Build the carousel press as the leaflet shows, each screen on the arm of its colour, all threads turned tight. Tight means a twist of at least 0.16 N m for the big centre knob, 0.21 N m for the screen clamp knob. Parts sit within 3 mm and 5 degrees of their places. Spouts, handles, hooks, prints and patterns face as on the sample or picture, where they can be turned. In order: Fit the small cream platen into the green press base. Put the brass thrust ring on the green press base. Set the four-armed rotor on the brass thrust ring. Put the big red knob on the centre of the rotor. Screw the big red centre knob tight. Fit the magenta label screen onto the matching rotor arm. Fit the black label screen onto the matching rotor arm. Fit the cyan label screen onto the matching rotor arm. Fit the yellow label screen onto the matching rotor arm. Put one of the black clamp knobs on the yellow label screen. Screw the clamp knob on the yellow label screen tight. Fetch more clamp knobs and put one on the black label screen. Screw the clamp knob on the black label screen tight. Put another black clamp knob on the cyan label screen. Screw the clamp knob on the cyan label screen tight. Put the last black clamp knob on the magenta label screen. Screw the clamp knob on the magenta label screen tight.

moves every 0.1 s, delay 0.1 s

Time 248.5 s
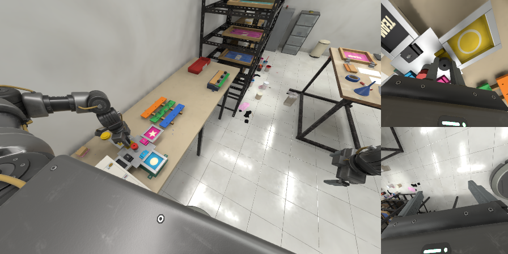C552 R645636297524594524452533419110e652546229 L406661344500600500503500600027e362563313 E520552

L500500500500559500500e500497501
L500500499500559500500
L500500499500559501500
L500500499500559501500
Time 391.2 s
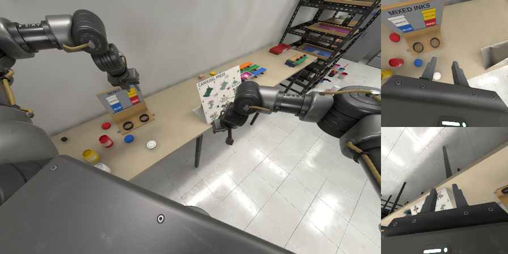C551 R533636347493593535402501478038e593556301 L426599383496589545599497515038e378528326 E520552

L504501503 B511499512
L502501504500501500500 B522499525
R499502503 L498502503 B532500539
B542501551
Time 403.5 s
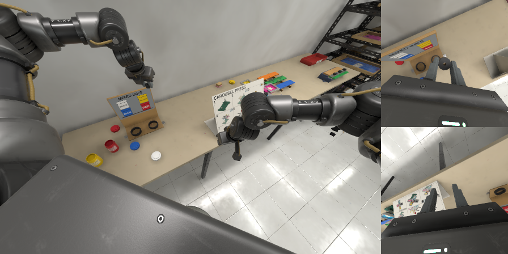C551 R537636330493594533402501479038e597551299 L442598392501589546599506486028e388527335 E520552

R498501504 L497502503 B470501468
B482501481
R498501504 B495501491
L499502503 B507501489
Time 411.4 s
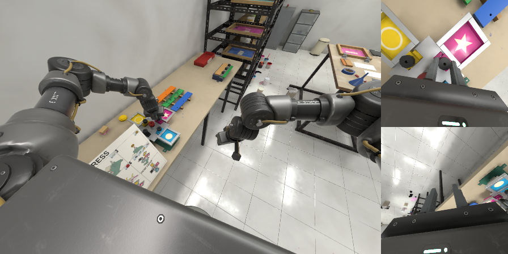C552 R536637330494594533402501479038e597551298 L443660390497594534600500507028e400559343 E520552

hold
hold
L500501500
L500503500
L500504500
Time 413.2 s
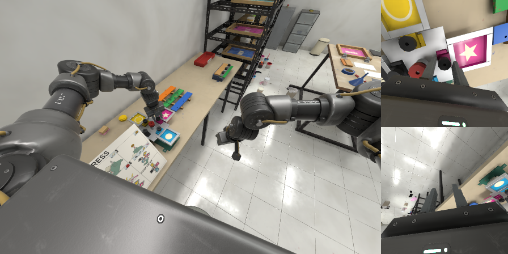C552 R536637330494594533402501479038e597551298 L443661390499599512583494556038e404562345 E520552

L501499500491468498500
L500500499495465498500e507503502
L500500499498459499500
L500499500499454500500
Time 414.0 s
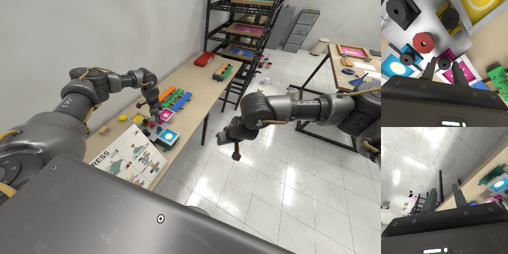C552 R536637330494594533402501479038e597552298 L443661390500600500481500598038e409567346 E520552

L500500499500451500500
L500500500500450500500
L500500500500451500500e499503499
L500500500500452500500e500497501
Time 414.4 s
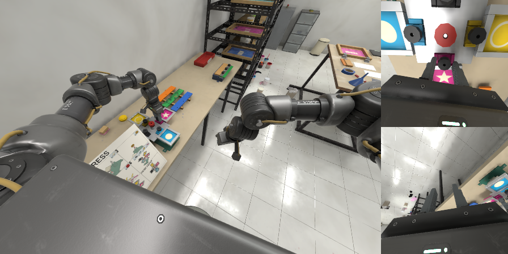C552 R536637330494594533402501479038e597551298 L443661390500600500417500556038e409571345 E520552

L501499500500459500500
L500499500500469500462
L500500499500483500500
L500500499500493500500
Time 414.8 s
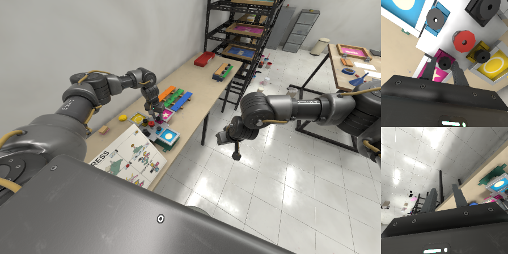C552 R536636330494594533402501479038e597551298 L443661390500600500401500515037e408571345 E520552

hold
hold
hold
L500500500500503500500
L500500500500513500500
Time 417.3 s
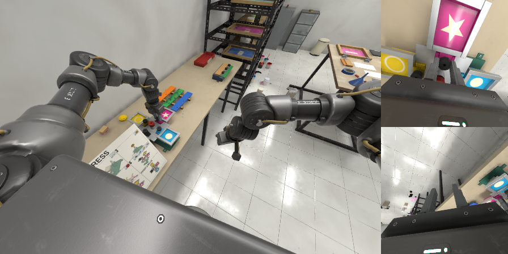C552 R536636330494594533402501479038e597551298 L443661390500600500581500442027e413557348 E520552

L500501501501556500500
L500501501500556500500e499502499
L500501501500557500500e499502499
L500502501500557500500
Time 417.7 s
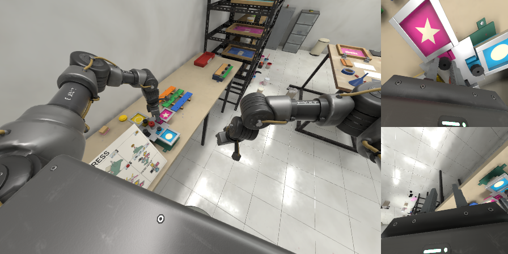C552 R536637330494594533402501479038e597551298 L443661390500600500505500400027e413557348 E520552

L500502501500556500500
L500502501501548500500
L500502501501535500500
L500502501500520500500
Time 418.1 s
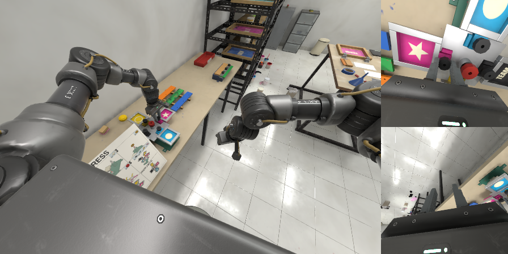C552 R536636330494594533402501479038e597551298 L442661390500600500447500415027e414555348 E520552

hold
hold
hold
L500500501500488500511
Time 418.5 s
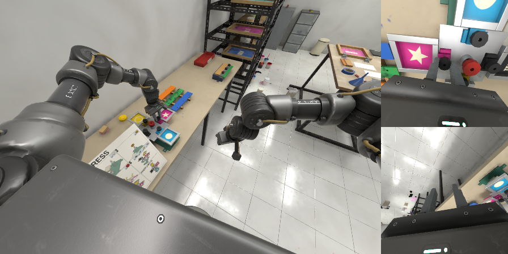C552 R536636330494594533402501479038e597551298 L443661390500600500437500423027e415554349 E520552

L500500501500474500500
L500499501501460500500
L500499500501450500500
L500499499500445500500
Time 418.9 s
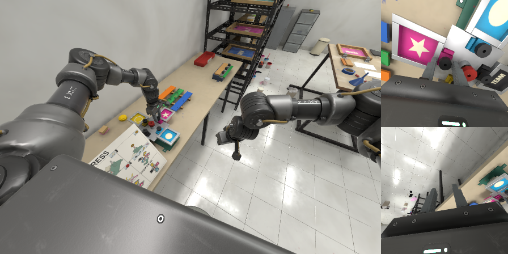C552 R536636330494594533402501479038e597551298 L443661390500600501482501402038e413556347 E520552

L500500499500445500500
L500500499500445500500
L500500500500445500500
L500500500500444500500
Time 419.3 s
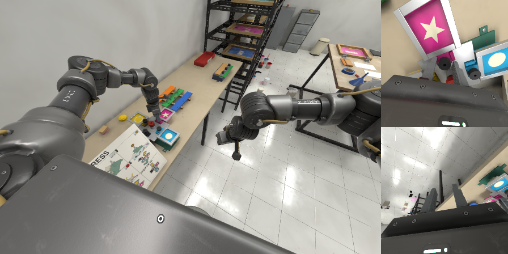C552 R536636330494594533402501479038e597551298 L442660390500600500548500412038e411560347 E520552

L500500500500445500500
L500500500500445500500
L500500500500445500500
L500500500500445500500
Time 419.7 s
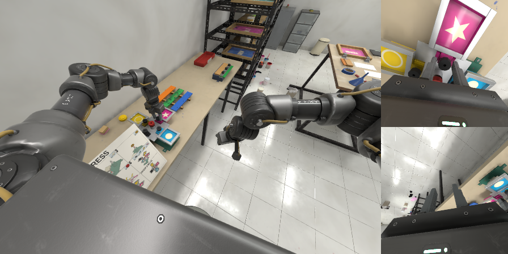C552 R536636330494594533402501479038e597551298 L442660390500600500598500481038e410565346 E520552

L500500500500445500500
L500500500500444500500
L501500499500445500500e499507498
L501500499500445500500
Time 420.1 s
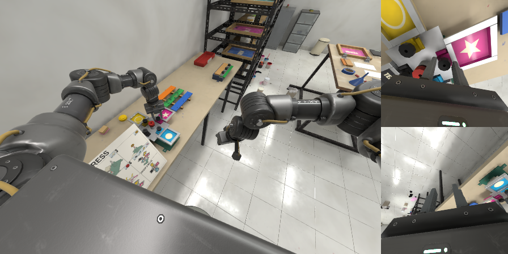C552 R536636330494594533402501479038e597551298 L442661390500600500588500547038e409568345 E520552

L500499500500444500500
L500500500500445500500e500502500
L500500500500445500500
L501500500500445500500e501498501
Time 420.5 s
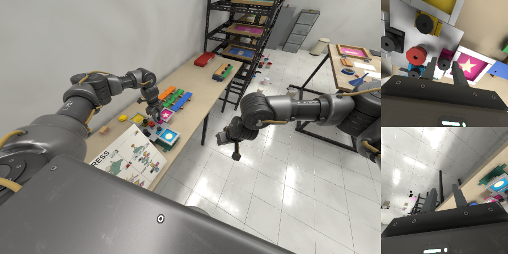C552 R536637330494594533402501479038e597552298 L443661390500600500520500598038e409571345 E520552

L500500499500445500500e500498501
L501499500500445500500e500498500
L500500499500444500500
L500500500500445500500e500500500
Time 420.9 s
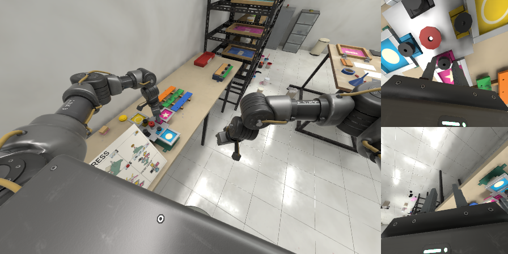C552 R536637330494594533402501479038e597552298 L443661390500600500445500584038e409571345 E520552

L499500500500445500500
L500499500500445500500e500497501
L500500499500446500500
L500500500500455500500
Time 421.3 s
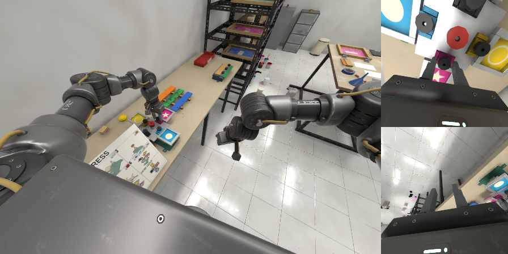C552 R536637330494594533402501479038e597551298 L443661390500600500403500522038e409571345 E520552

L500500500500465500462
L500500500500480500500
hold
hold
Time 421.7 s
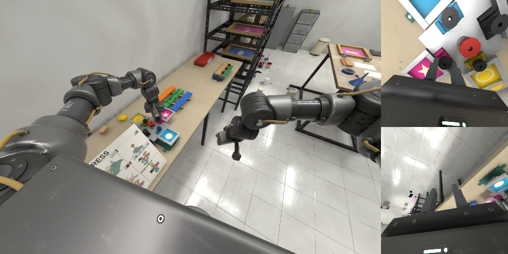C552 R536637330494594533402501479038e597551298 L443661390500600500401500489028e409573344 E520552

L500500499500502500500
L500500499500513500500
L500500500500526500500e500493501
L500500500500541500500
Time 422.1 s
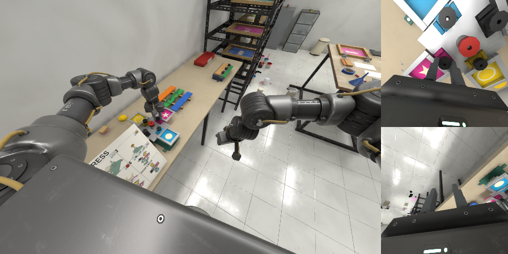C552 R536637330494594533402501479038e597551298 L443661390500600500400500507027e408571345 E520552

L500500500500551500500
L499500500500557500500
L499500500500557500500
L499500500500557500500e503488503
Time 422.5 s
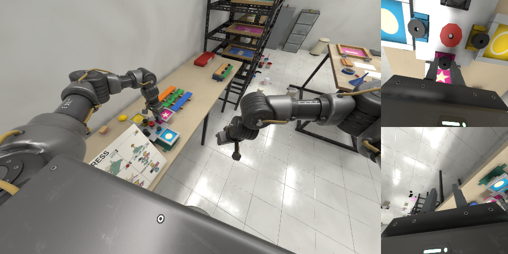C552 R536637330494594533402501479038e597551298 L443661390501600500424500566027e408569345 E520552

L499500500500558500500
L499500500500558501500
L500500500500558501500
L500500500500558500500
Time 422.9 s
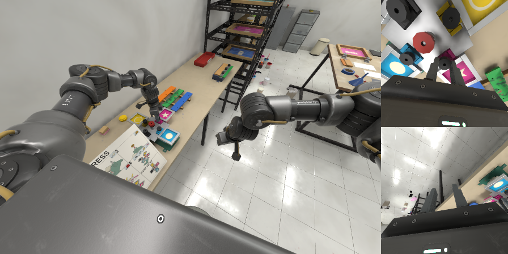C552 R536637330494594533402501479038e597552298 L442661390500600500496500600027e410565346 E520552

L500500500500557500500
L500500500500557501500e506488503
L500500501500557500500
L500500501500558500500
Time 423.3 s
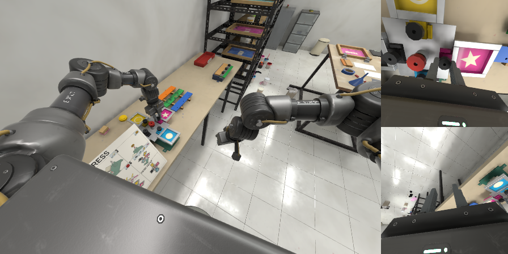C552 R536637330494594533402501479038e597551298 L443661390500600499570500572027e411561347 E520552

L500500501500558500500
L500500501500557500500
L500500501501557500500e500498501
L500500501501558500500
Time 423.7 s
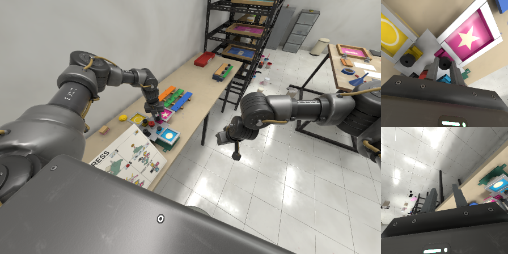C552 R536637330494594533402501479038e597551298 L442661390500600499600500499027e413557348 E520552

L500500501500558500500e499502499
L500500501500558500500e499502499
L501500501501557500500
L501500501501558500500e499499500
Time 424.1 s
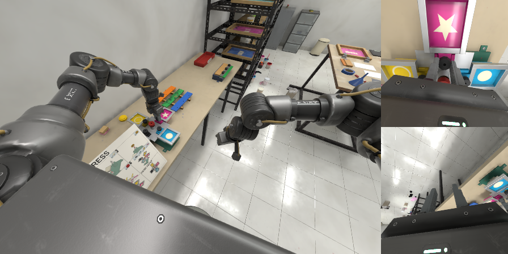C552 R536637330494594533402501479038e597551298 L442661390500600500568500427027e413557348 E520552

L501500501500558500500e500502501
L500500501500557500500
L500500501500556500500e500501501
L500501501500548500500
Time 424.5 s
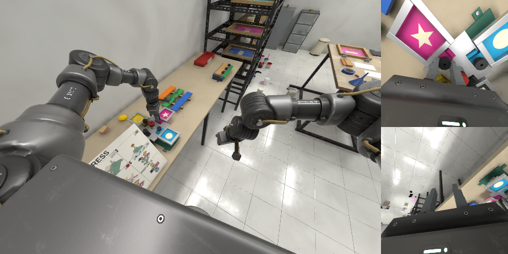C552 R536636330494594533402501479038e597551298 L442661390500600500484500401027e413556348 E520552

L500501501500536500500
L500500501500521500500
hold
hold
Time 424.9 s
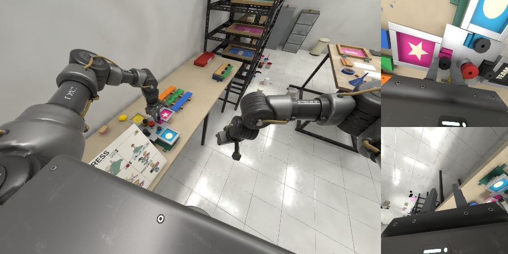C552 R536636330494594533402501479038e597551298 L442661390500600500452500412027e413556348 E520552

hold
L500500501501488500511
L501499501501474500500
L501499500500459500500
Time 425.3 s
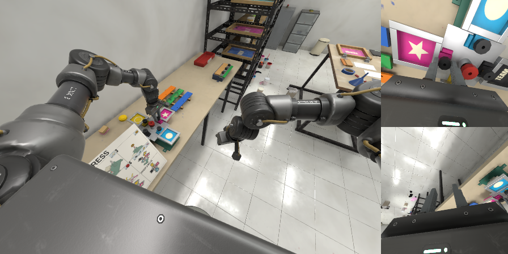C552 R536636330494594533402501479038e597551298 L442661390500600501467501406038e413556348 E520552

L500499500500450500500
L499500499500444500500
L499500500500444500500
L500500499500444500500
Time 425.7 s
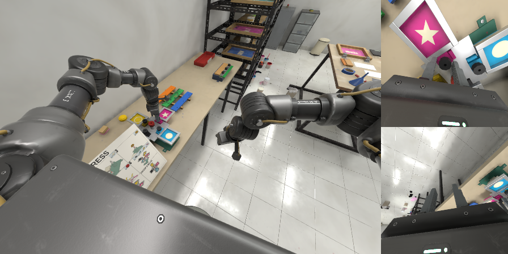C552 R536636330494594533402501479038e597551298 L442661390500600500539500408038e411561347 E520552

L501500500500444500500
L500500500500445500500
L500500499500444500500
L500500499501444500500
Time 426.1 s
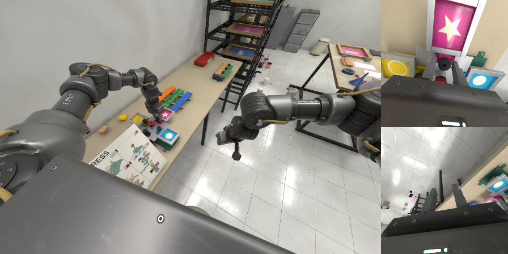C552 R536636330494594533402501479038e597551298 L442661390500600500593500463038e410565346 E520552

L500500499500444500500
L500500500500444500500
L501500500500444500500
L501501500500445500500
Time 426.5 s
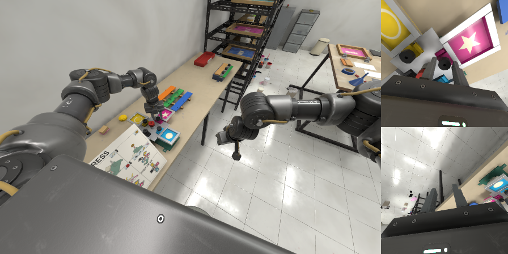C552 R536636330494594533402501479038e597551298 L442661390500600500592500540038e409569345 E520552

L501500500500444500500e500502499
L500500499500443500500
L500499500500444500500e500500500
L500500499500443500500e500501500
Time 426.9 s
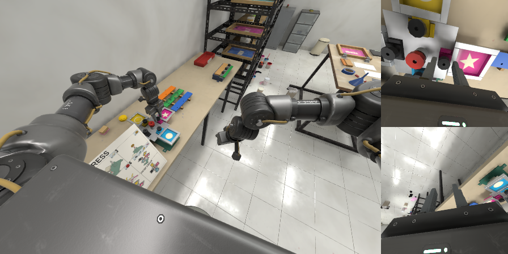C552 R536637330494594533402501479038e597551298 L442661390500600500535500594038e409571345 E520552

L501500500500444500500e501498501
L501500499500444500500
L500500500500444500500e500500500
L500500500500444500500e500498500
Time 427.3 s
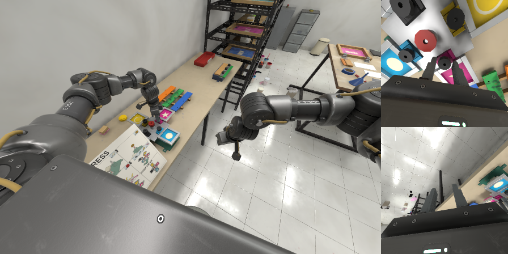C552 R536637330494594533402501479038e597551298 L442661390500600500458500591038e409571345 E520552

L500500500500444500500
L500500499500444500500e499500500
L500500500500443500500
L500499500500444500500e500498500
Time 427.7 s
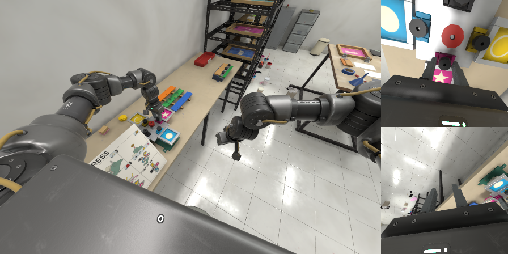C552 R536637330494594533402501479038e597551298 L442661390500600500406500535038e409571345 E520552

L500500499500445500500
L501499500500453500500
L500500500500465500462
L500500500500480500500
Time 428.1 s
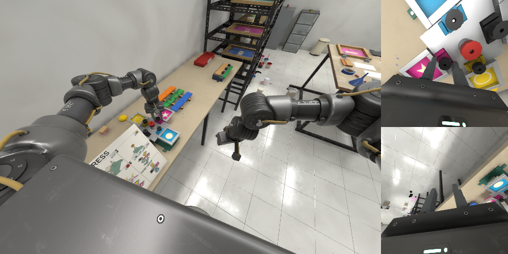C552 R536637330494594533402501479038e597552298 L443661390500600500405500470034e409573344 E520552

hold
hold
L501500500500503500500
L501500500500512499500
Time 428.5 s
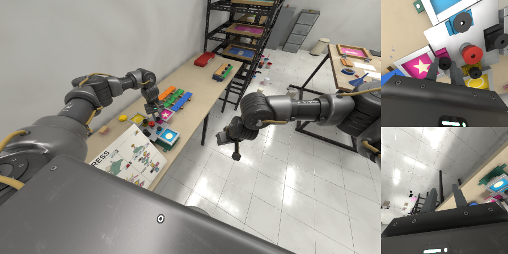C552 R536637330494594533402501479038e597552298 L442661390500600500406500465027e409573344 E520552

L501500500500525499500e499493501
L500500500500539500500
L500500500500550500500
L500500500500554500500
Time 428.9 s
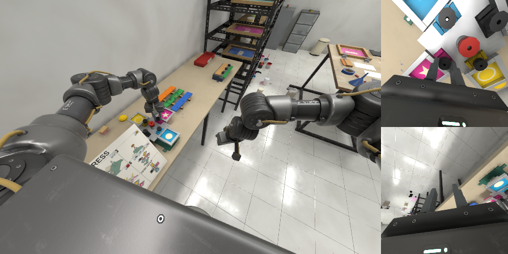C552 R536637330494594533402501479038e597552298 L442661390500600500401500513027e409570345 E520552

L500500500500556500500
L500500500500556500500e502489503
L500500500500557500500
L500500500500556500500
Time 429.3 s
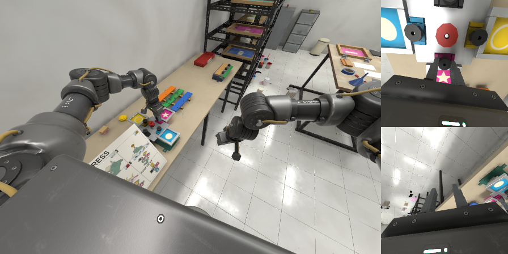C552 R536637330494594533402501479038e597551298 L443661390500600500440500580027e409566346 E520552

L500500500500556500500
L500500500500555500500
L500500500500555500500e505489504
L500501501500555500500
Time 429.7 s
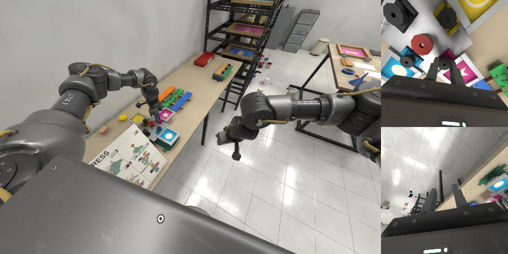C552 R536637330494594533402501479038e597551298 L443661390500600500513500599027e410563347 E520552

L500501501500556500500
L500501501500556500500
L500501501500556501500
L500501501500556501500
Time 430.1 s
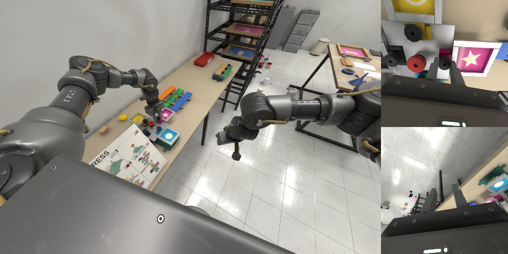C552 R536637330494594533402501479038e597551298 L442661390500600500573500568027e412560347 E520552

L500501501500556500500e503496501
L500501501500556500500
L500501501500556500500e500501499
L500501501500556500500
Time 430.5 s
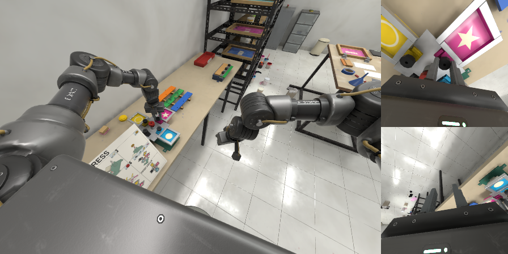C552 R536637330494594533402501479038e597552298 L442661390500600500599500487027e413557348 E520552

L500501501501556500500e498502500
L500501501501555500500
L500501501500556500500e500502500
L500501501501556500500e498502500
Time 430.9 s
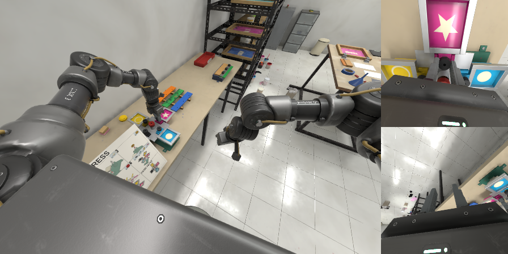C552 R536637330494594533402501479038e597552298 L442662390500600500561500421027e413557348 E520552

L500501501501557500500
L501501501501556500500e500499501
L501501501501554500500
L501501501501546500500
